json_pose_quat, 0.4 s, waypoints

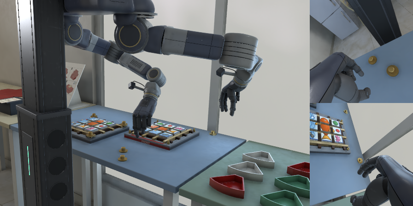R 544 -249 174, 0 -1 -100, 50 87 -1, 50, tips 15 14 125, 24 78 125, 7 79 126, -10 40 66, -21 39 60. L 255 -42 86, 0 0 -100, 92 38 0, 17, tips 15 -24 124, 15 -69 126, 6 -43 74, -10 -40 66, -21 -39 59. Base. Camera -534 -953 491, 67 71 -23, 73 -68 2
{"right": {"position": [0.544, -0.249, 0.174], "rotation": [0.000, -0.256, -0.967, 0.003], "gripper": 0.050, "thumb": [0.015, 0.014, 0.125], "index": [0.024, 0.078, 0.125], "middle": [0.007, 0.079, 0.126], "ring": [-0.010, 0.040, 0.066], "little": [-0.021, 0.039, 0.060]}, "left": {"position": [0.255, -0.042, 0.086], "rotation": [0.001, 0.555, 0.832, 0.001], "gripper": 0.017, "thumb": [0.015, -0.024, 0.124], "index": [0.015, -0.069, 0.126], "middle": [0.006, -0.043, 0.074], "ring": [-0.010, -0.040, 0.066], "little": [-0.021, -0.039, 0.059]}, "base": [0.000, 0.000, 0.000]}

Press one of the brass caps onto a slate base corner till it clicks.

{"right": {"position": [0.545, -0.249, 0.174], "rotation": [0.000, -0.256, -0.967, 0.004], "thumb": [0.014, 0.014, 0.125], "index": [0.024, 0.079, 0.125]}, "left": {"position": [0.169, -0.051, 0.069], "rotation": [0.002, 0.504, 0.864, -0.003], "gripper": 0.006, "thumb": [0.016, -0.033, 0.123], "index": [0.016, -0.058, 0.124], "middle": [0.006, -0.043, 0.071], "ring": [-0.010, -0.040, 0.063], "little": [-0.021, -0.039, 0.057]}}
